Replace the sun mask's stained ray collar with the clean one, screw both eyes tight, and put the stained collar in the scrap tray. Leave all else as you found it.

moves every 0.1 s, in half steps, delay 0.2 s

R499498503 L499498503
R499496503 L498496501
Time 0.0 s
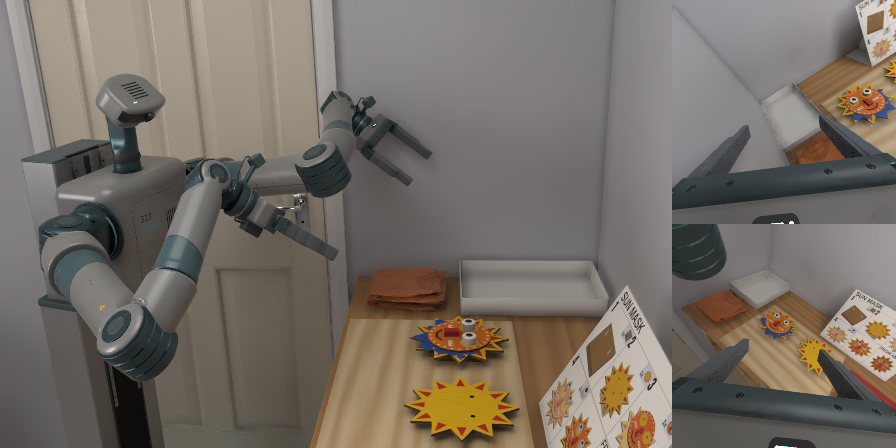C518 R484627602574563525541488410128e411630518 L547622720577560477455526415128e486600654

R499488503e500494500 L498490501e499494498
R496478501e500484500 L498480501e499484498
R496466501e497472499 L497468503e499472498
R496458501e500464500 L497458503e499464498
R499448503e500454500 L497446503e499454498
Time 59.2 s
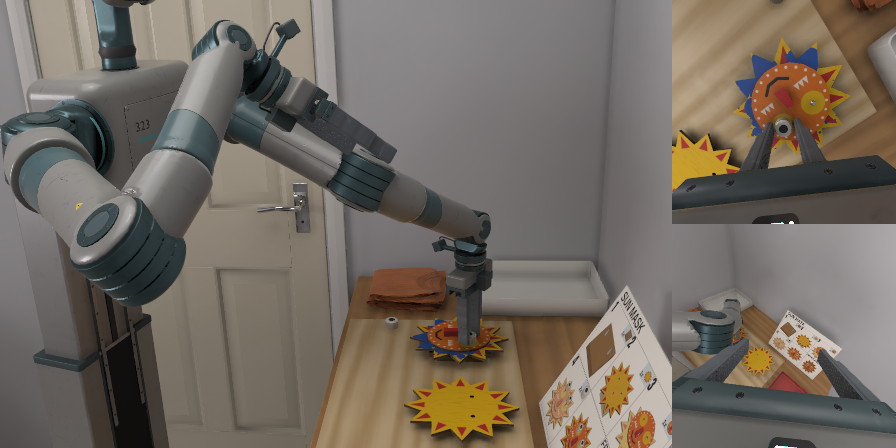C518 R509562532574563525541488410128e436565448 L563696626500600500569500572038e505586581

L496500501500636500500e492522501
L498498501497636499500
L498500501497630499500
L499498503499590498500
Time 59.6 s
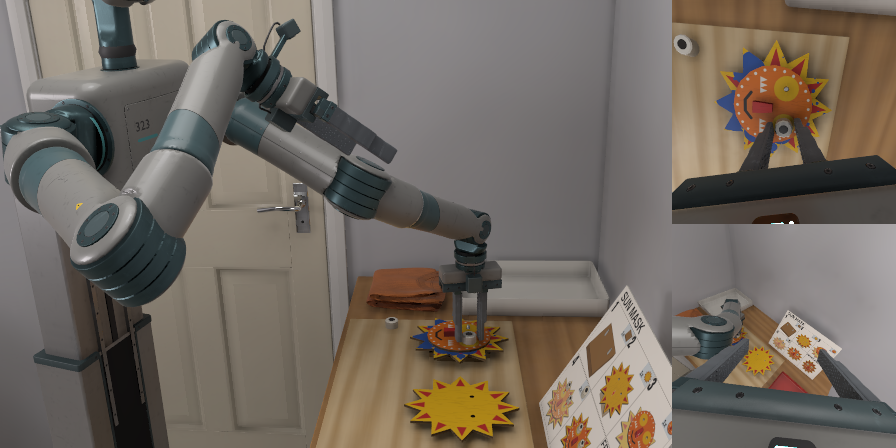C518 R509562532574563525541488410128e435565448 L563696626500600501600500497038e503589580

L498498501500538500486
L498498501500468500500e508492503
L499498503500412500500
L499498503500376500500e516480507
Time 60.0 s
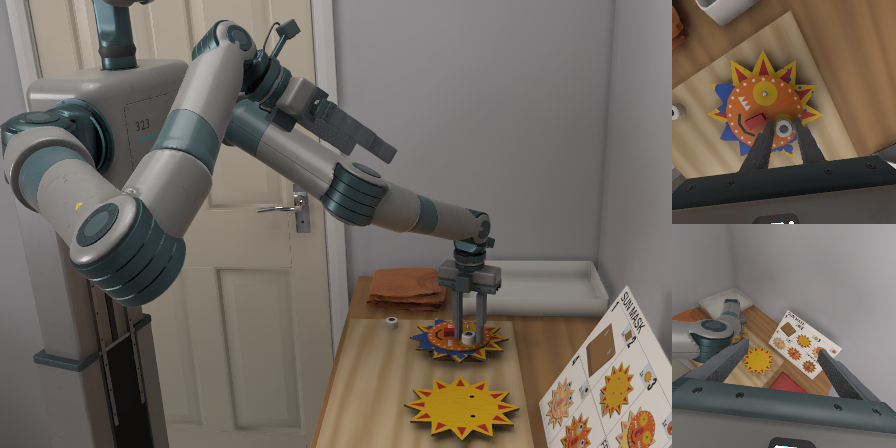C518 R509562532574563525541488410128e435565448 L563696626500600500588500452031e501592580

L499498503500366500500
L499498503500364500500e513480506
L499498503500364500500
L499498503500362500500e514482508
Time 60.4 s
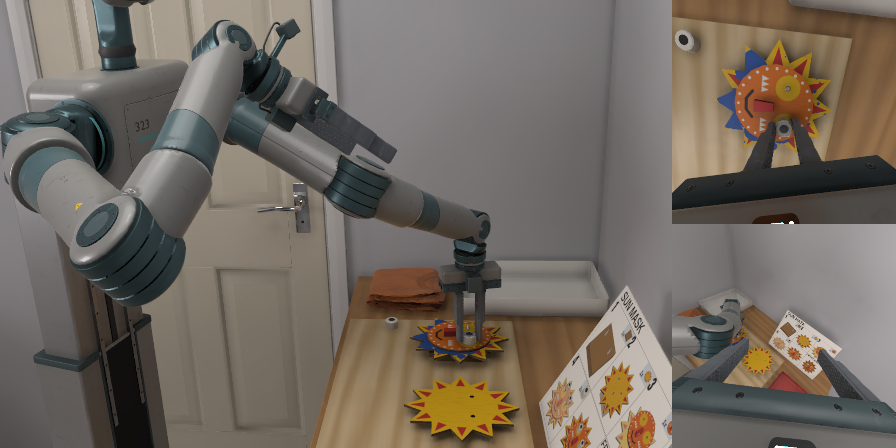C518 R509562532574563525541488410128e435565448 L563696626500600500598500521031e503589580

L499498503500364500500
L499498503500364500500
L499498503500364500500e512486508
L499498503500362500500
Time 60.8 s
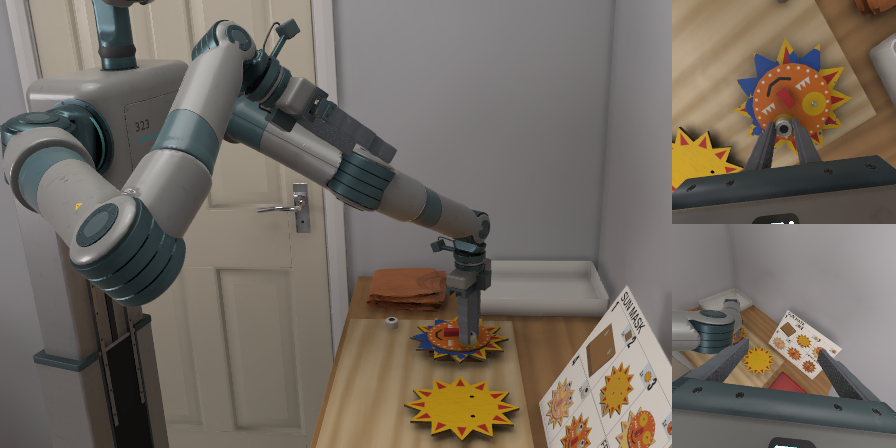C518 R509562532574563525541488410128e435565448 L563696626500600500550500587031e505586581

L500498504500362500500
L500498504500364500500e512488508
L500498504500364500500
L500498504500364500500
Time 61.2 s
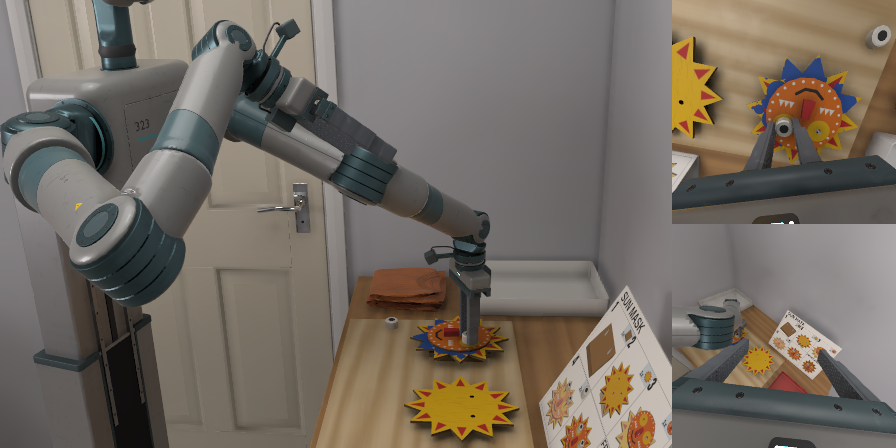C518 R509562532574563525541488410128e435565448 L563696626500600500469500595031e506583581

L500498504500364500500e510490509
L500498504500364500500
L500498504500362500500
L500498504500362500500e510494509
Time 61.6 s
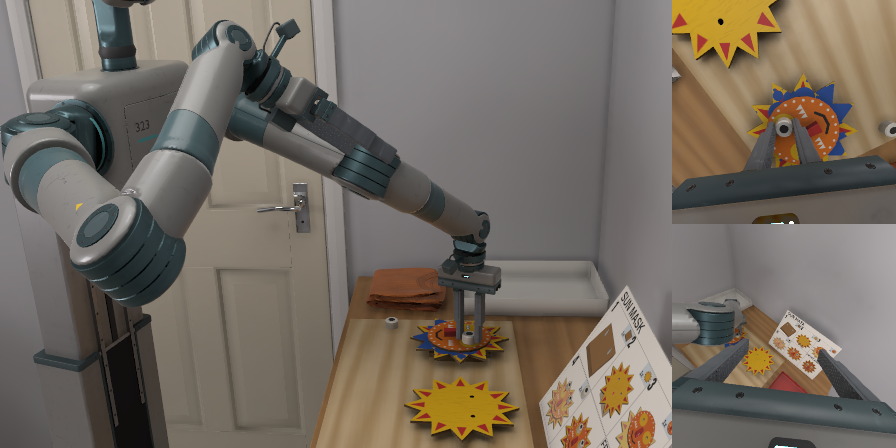C518 R509562532574563525541488410128e436565448 L563696626500600500409500542031e507581582

L500498504500364500500
L498498505500364500500
L498498505500364500500e507496508
L498500505500362500500
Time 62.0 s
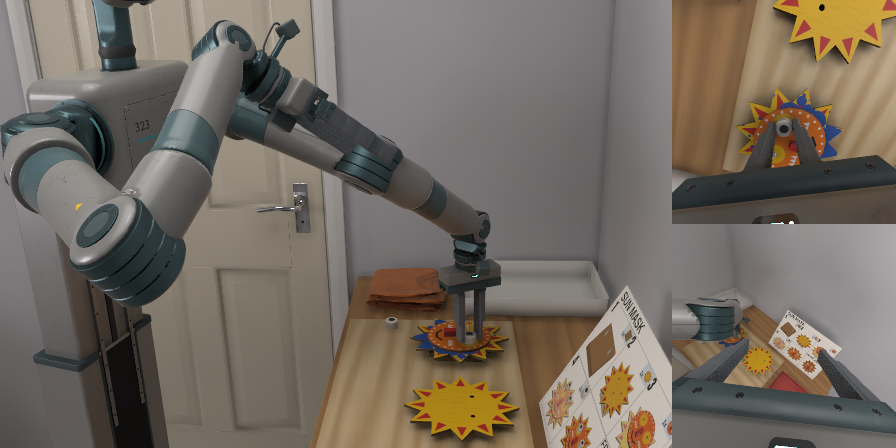C518 R509562532574563525541488410128e435565448 L563696626500600500408500460031e509579583

L498500505500364500500e511490511
L498500505500364500500
L497498503500364500500
L499498503500362500500
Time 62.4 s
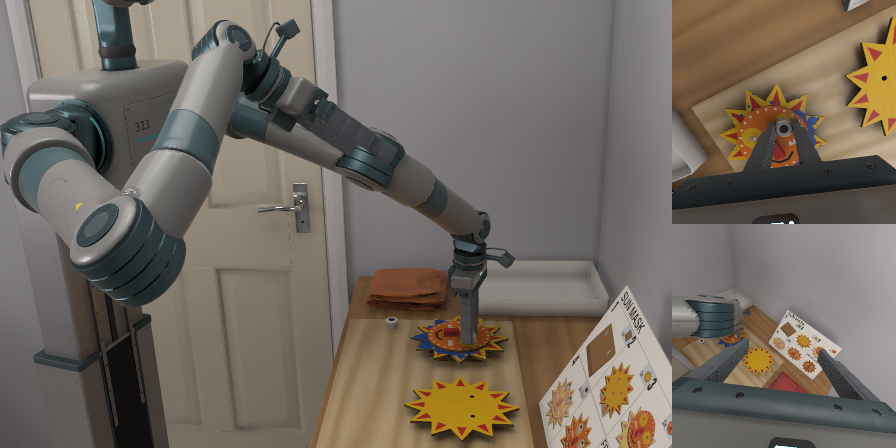C518 R509562532574563525541488410128e436565448 L563696626500600500468500405031e509577583

L499498503500370500500e507498508
L499498503500410500500
L499498503500454500500
hold
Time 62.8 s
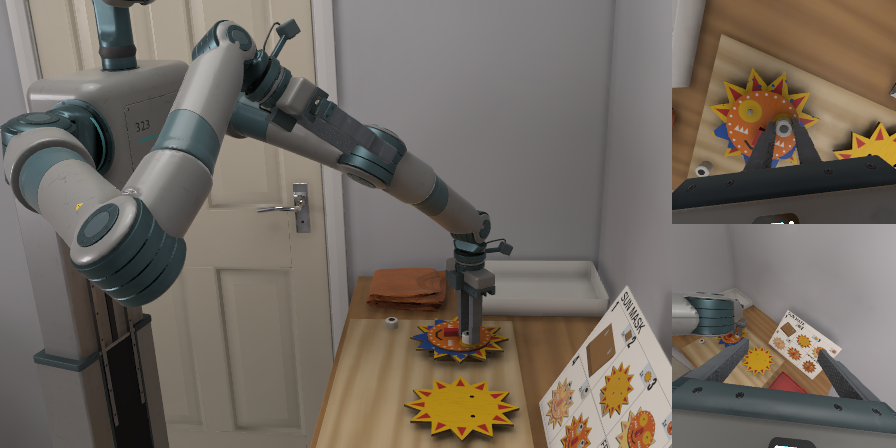C518 R509562532574563525541488410128e436565448 L563696626500600500546500411031e510576584

hold
hold
L499500503500546500510
L499500503500594500507
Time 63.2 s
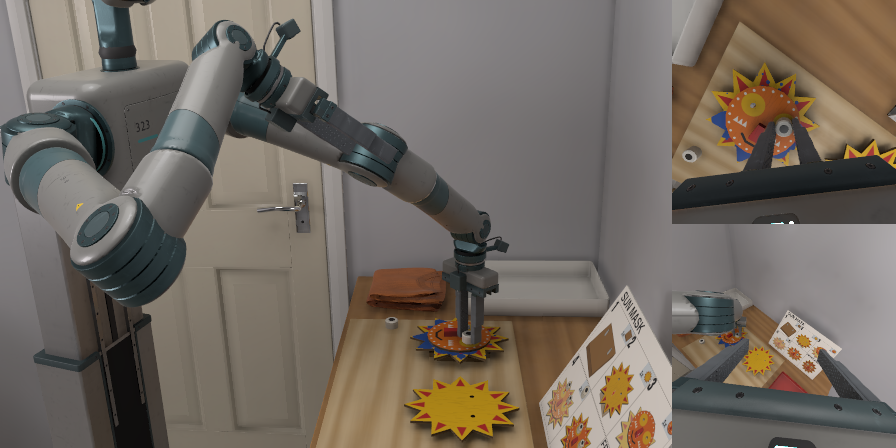C518 R509562532574563525541488410128e436565448 L563696626500600500556500417031e511575584

L497500503500628500500e498510501
L496498501500636500500
L498498501498636501500
L498498501498636501500e499514503
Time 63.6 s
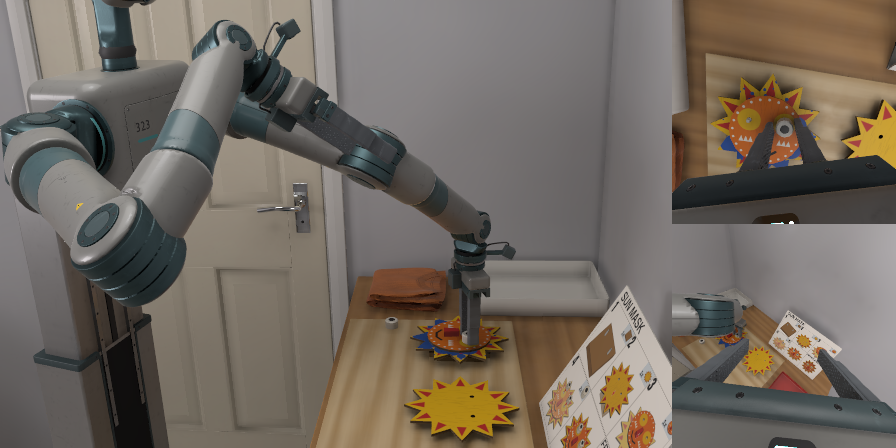C518 R509562532574563525541488410128e436565448 L563696626500600501505501400038e510576584

L498498501498636501500
L498498501499636498500e497506499
L498498501499636498500
L498498501500636500500
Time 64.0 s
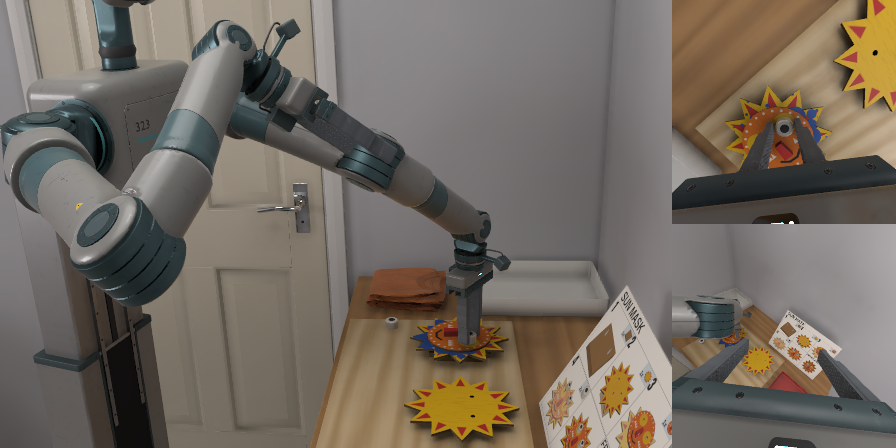C518 R509562532574563525541488410128e436565448 L563696626500600500430500429038e509578583

L499498503500636500500e496514500
L499500503500636500500
L499500503500636500500
L497500503500638500500e496512500
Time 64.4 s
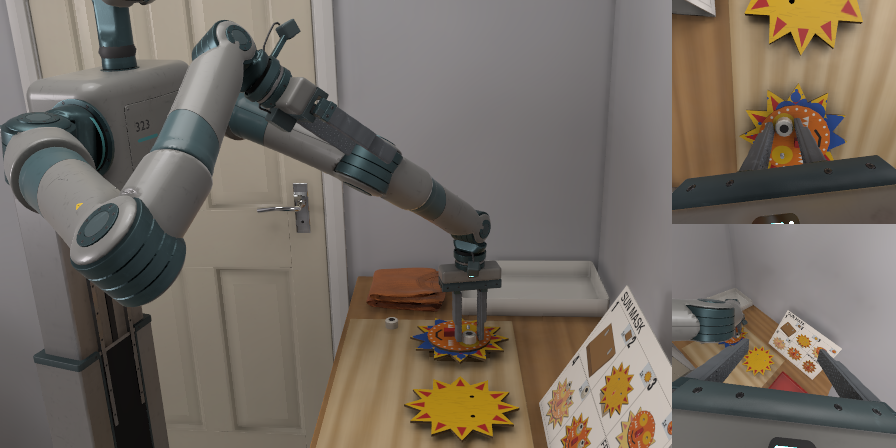C518 R509562532574563525541488410128e436565448 L563695626500600500400500504038e508579582

L496498501500638500500
L499498503500636500500
L498498501500636500500e496514500
L498498501500636500500
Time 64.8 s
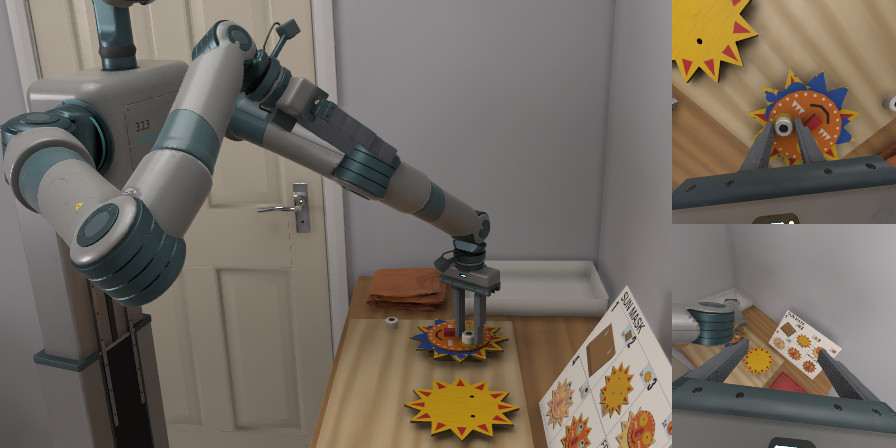C518 R509562532574563525541488410128e436565448 L563696626500600500436500577038e507581582

L498498501500636500500
L499498503500636500500e494518500
L499500503500636500500
L499498503500636500500
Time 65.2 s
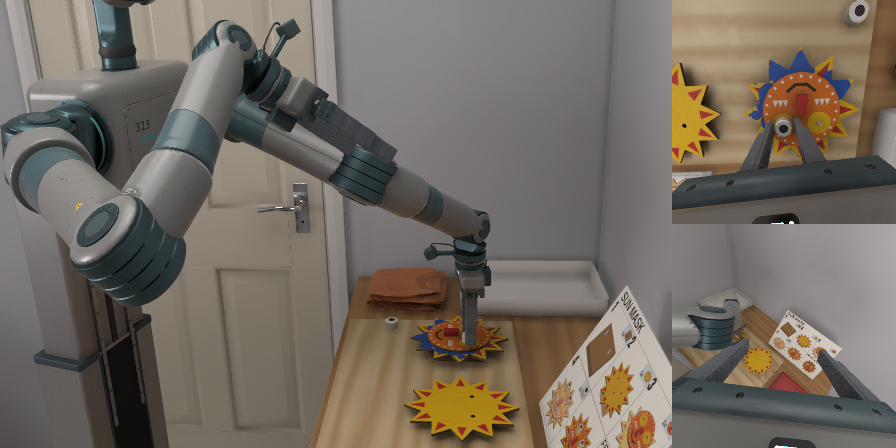C518 R509562532574563525541488410128e436565448 L563696626500600500514500599038e506583581

L496500501500636500500e494518500
L499498503500636500500
L499498503500636500500
L499498503500636500500e491518499
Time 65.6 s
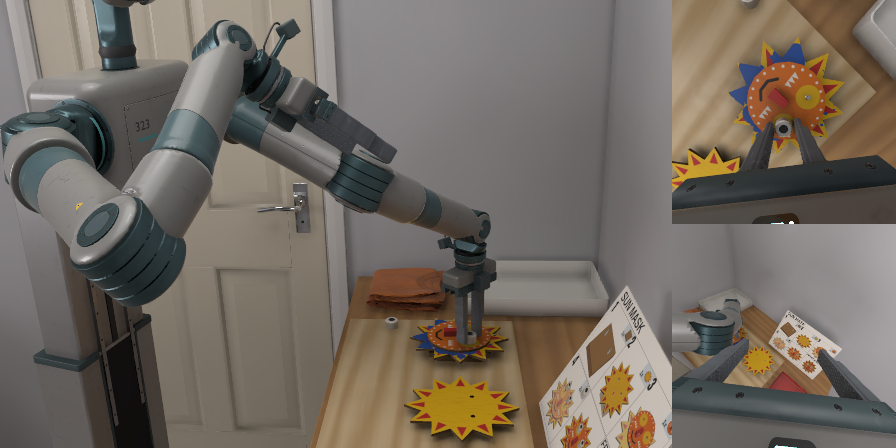C518 R509562532574563525541488410128e436565448 L563696626500600500583500556038e504586581

L498498501500636500500
L498498501498630501500
L498500501498592501500
L499500503499538498486
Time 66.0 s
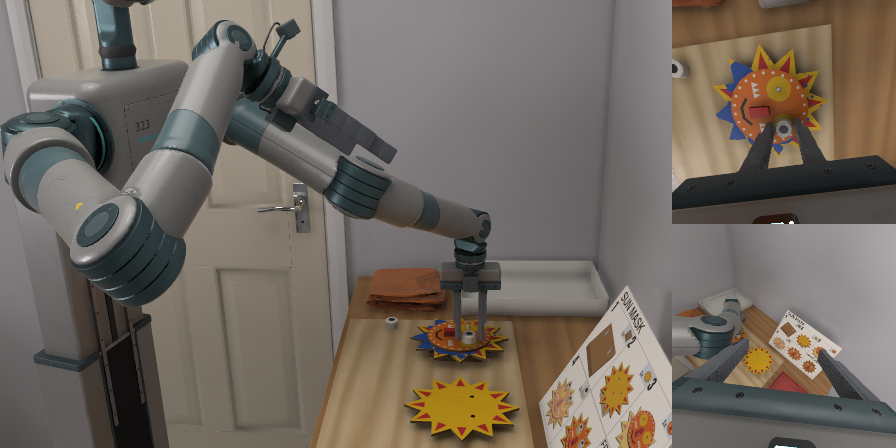C518 R509562532574563525541488410128e435565448 L563695626500600500597500477038e503589580

L499498503499466498500e505492502
L498498501499410498500
L498498501500378500500
L498498501500366500500e513482506
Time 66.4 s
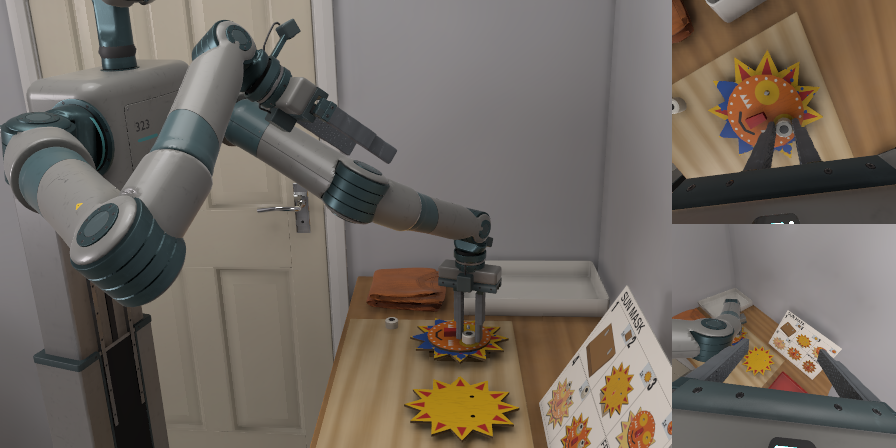C518 R509562532574563525541488410128e435565448 L563695626500600500593500463031e502591580

L499498503500364500500
L499498503500364500500e516478509
L499498503500364500500
L501498502500364500500
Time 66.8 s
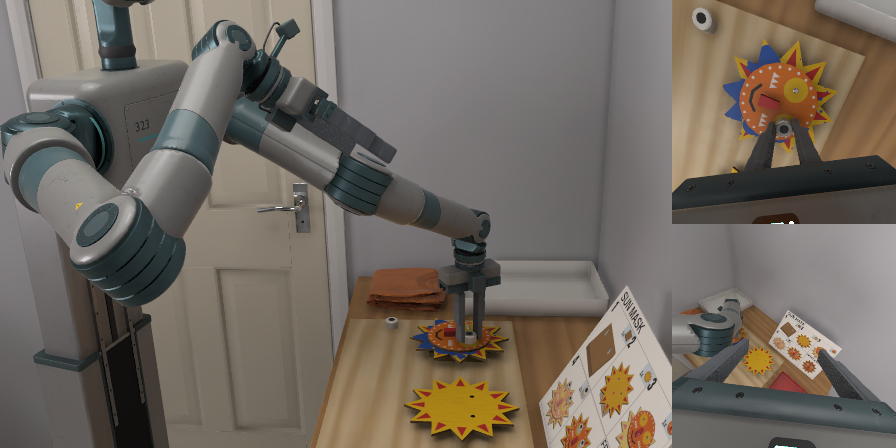C518 R509562532574563525541488410128e436565448 L563695626500600500591500541031e504588580

L501498502500362500500e512486508
L501498502500364500500
L499498503500364500500
L500498504500364500500e509488507
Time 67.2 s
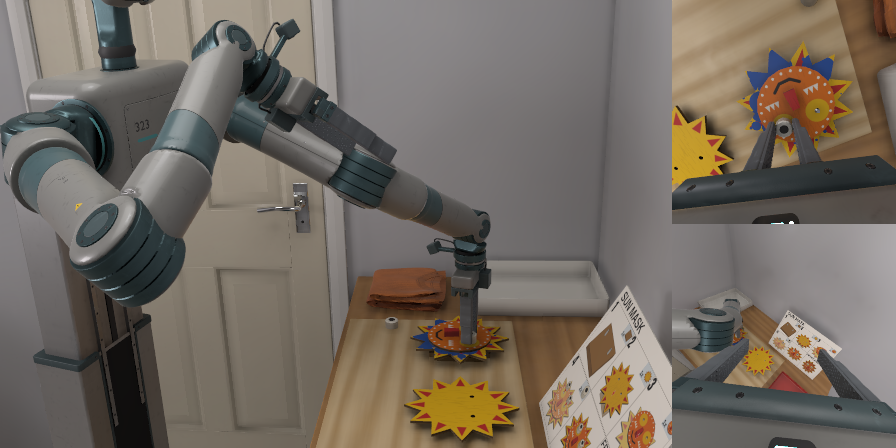C518 R509562532574563525541488410128e435565448 L563695626500600500531500595031e505585581

L500498504500362500500
L500498504500362500500
L500498504500364500500e509490507
L500498504500364500500
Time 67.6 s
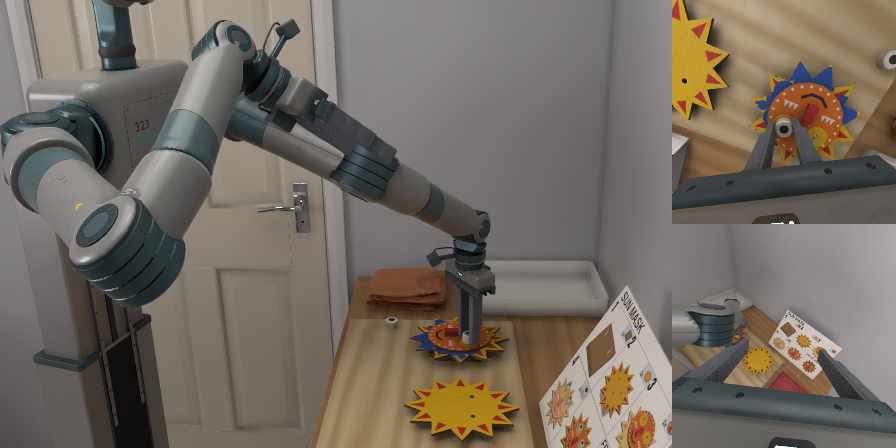C518 R509562532574563525541488410128e435565448 L563695626500600500450500587031e507582582

L498498505501364502500e510488509
L498498505501362502500
L498498505501364502500e511494511
L498500505500364500500
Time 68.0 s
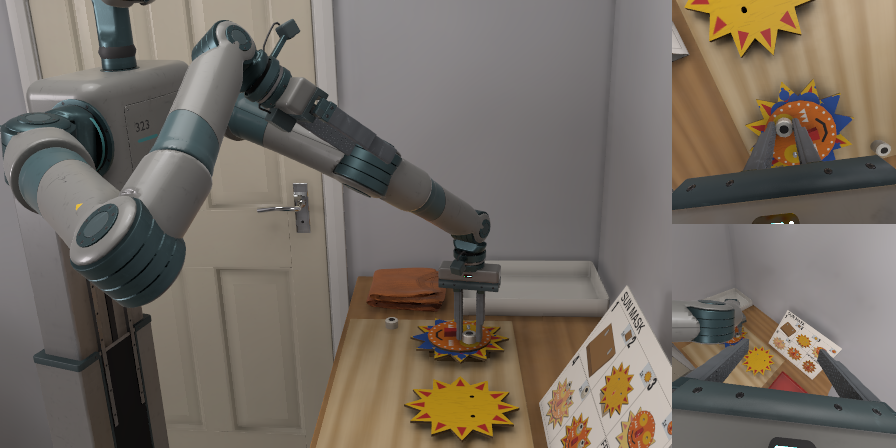C518 R509562532574563525541488410128e435565448 L563695625500600500402500522031e508580582

L498500505500364500500e507496508
L498500505500362500500
L498500505501362502500e508496510
L498498505501364502500
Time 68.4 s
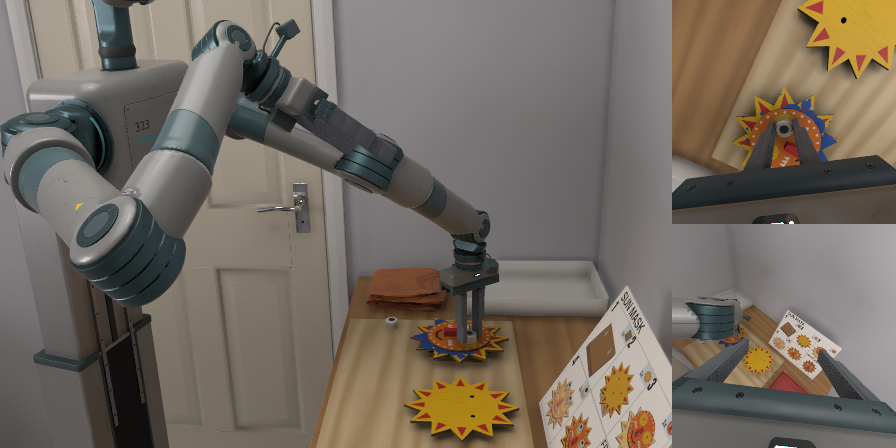C518 R509562532574563525541488410128e436565448 L563695626500600500418500442031e509578583

L498498505500364500500e511496511
L497498503500364500500
L497498503500364500500
L497498503500370500500e507496508
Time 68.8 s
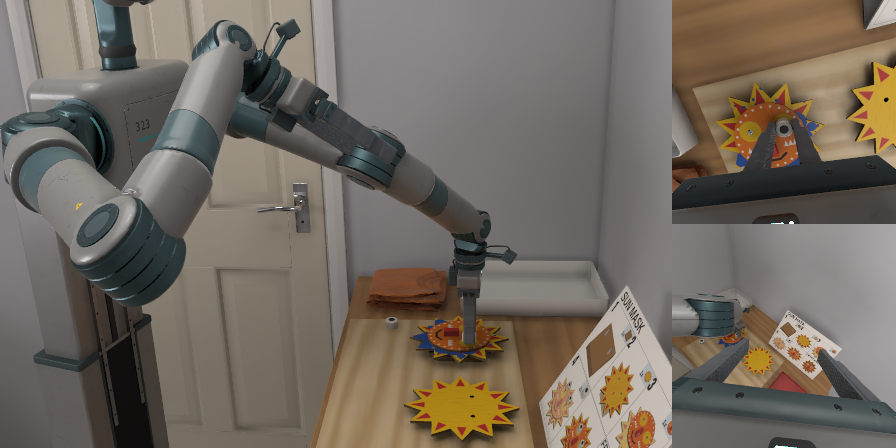C518 R509562532574563525541488410128e435565448 L563695626500600500488500401031e510577583

L497498503500410500500
L497498503500454500500
hold
hold
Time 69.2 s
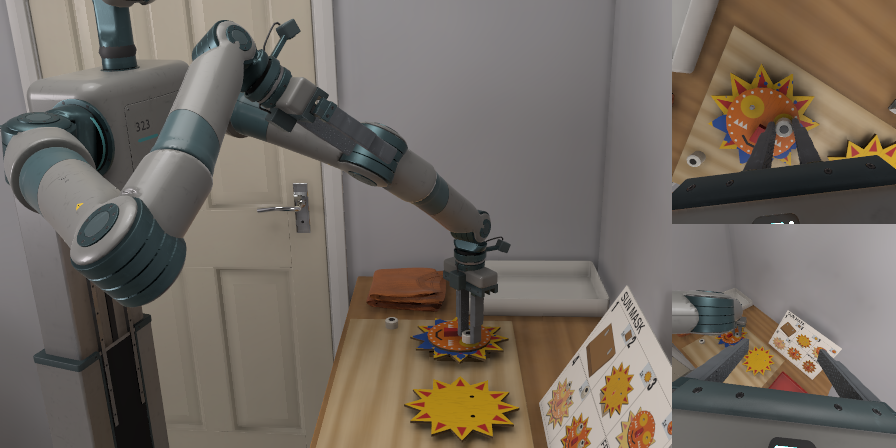C518 R509562532574563525541488410128e436565448 L563695626500600500554500416031e511575584

hold
L499498503500546500510
L499498503500592500507
L498500501500626500500e498510501
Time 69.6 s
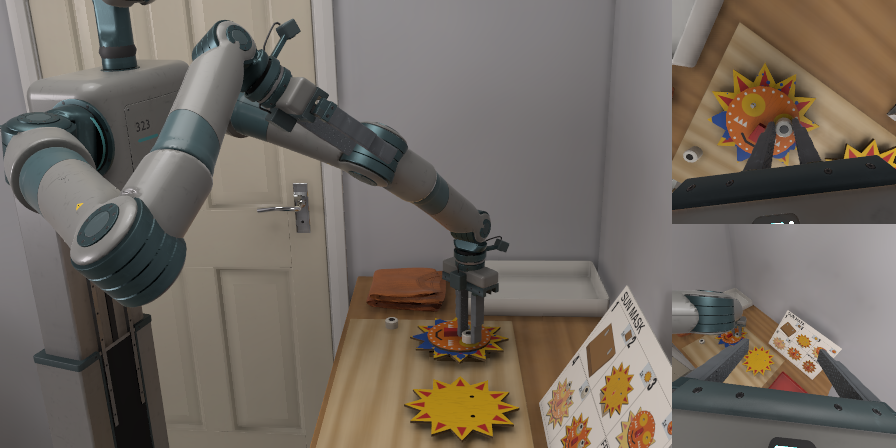C518 R509562532574563525541488410128e436565448 L563695626500600500555500417031e511575584

L498500501500634500500
L498500501498636501500
L498498501498636501500
L498498501498636501500e498510501
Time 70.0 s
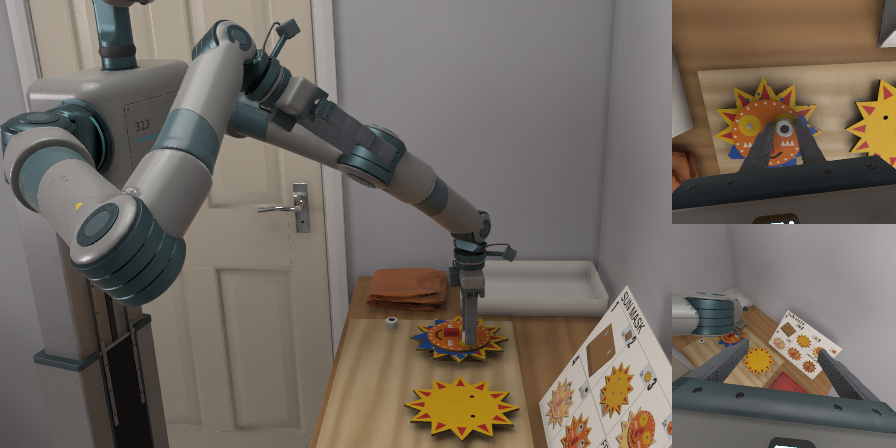C518 R509562532574563525541488410128e436565448 L563695626500600501485501401038e510576584

L498498501499636498500
L498498501499636498500
L498498501500636500500e498510501
L498498501500636500500
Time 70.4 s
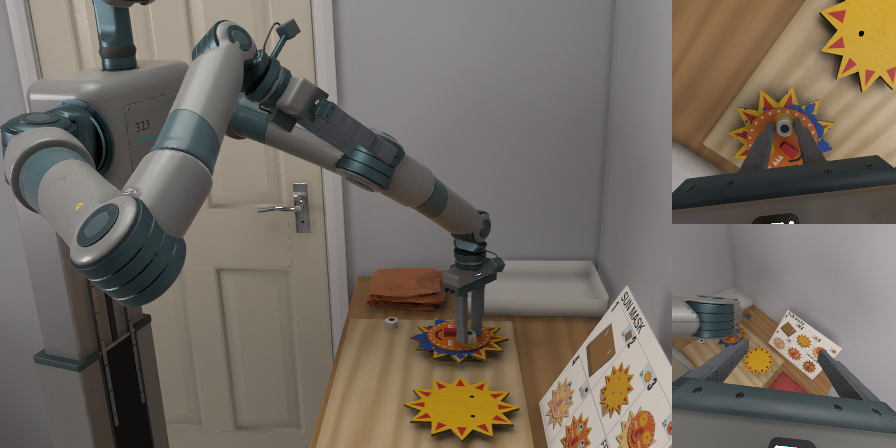C518 R509562532574563525541488410128e435565448 L563695626500600500417500444038e509578583

L499498503500636500500
L497500503500636500500
L499500503500636500500e496512500
L499498503500636500500
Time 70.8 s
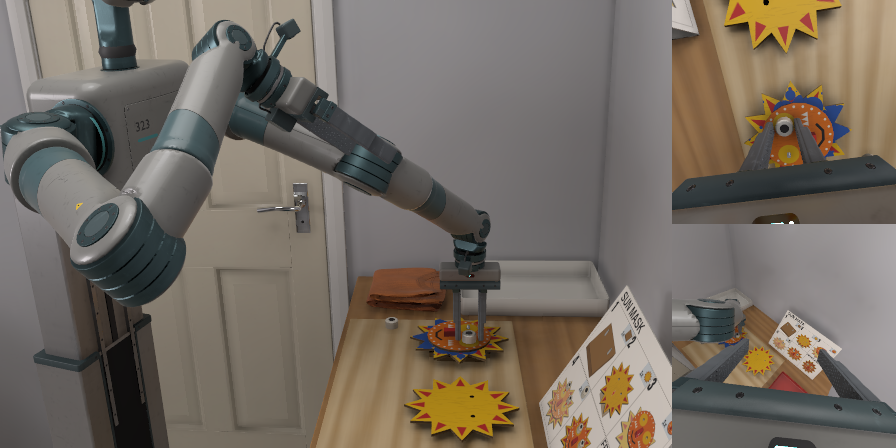C518 R509562532574563525541488410128e435565448 L563695626500600500403500524038e508579582

L499496503498636501500
L497498503500636500500e496514500
L498500501500628500500
L498500501500590500500
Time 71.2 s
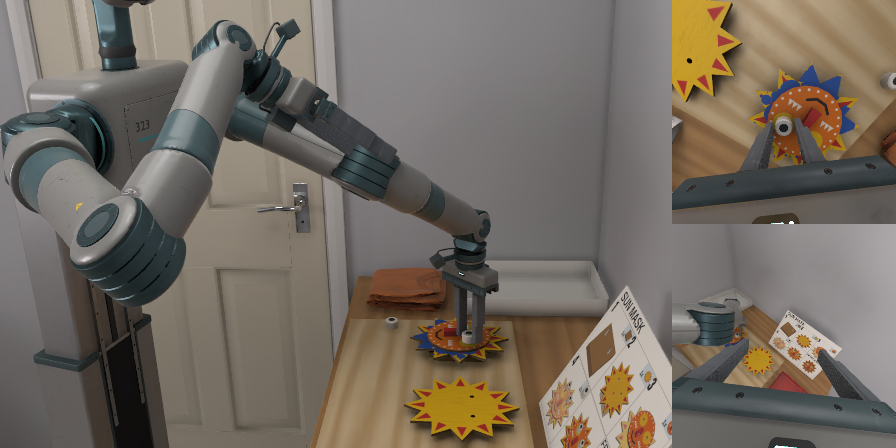C518 R509562532574563525541488410128e436565448 L563695626500600500462500592038e507582582

L498498501500538500486
L498498501500468500500
L497498503500412500500e507492506
L499498503500376500500
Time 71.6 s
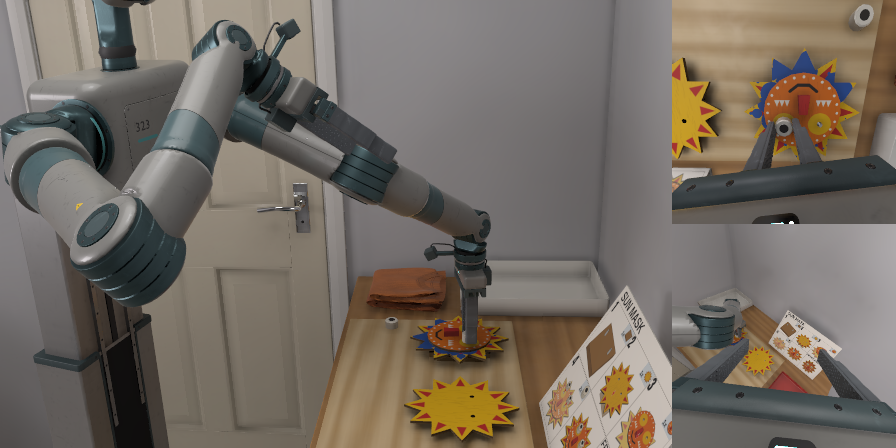C518 R509562532574563525541488410128e436565448 L563695626500600500498500600031e506583581

L499498503500366500500
L499498503500364500500e509490507
L499498503500364500500
L499498503500364500500
